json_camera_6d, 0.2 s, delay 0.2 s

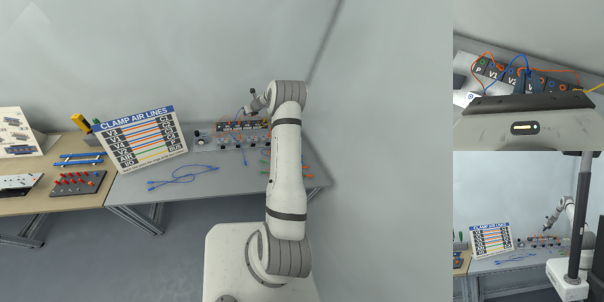R 130 -253 1001, -30 6 95, 88 -36 30, 11. Base. Camera 755, 0 -65 -76
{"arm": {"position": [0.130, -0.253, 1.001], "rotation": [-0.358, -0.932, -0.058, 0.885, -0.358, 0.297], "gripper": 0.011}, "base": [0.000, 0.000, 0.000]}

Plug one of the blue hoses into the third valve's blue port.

{"arm": {"position": [0.131, -0.243, 1.023], "rotation": [-0.349, -0.934, -0.072, 0.889, -0.355, 0.289], "gripper": 0.000}, "base": [0.000, 0.000, 0.000]}
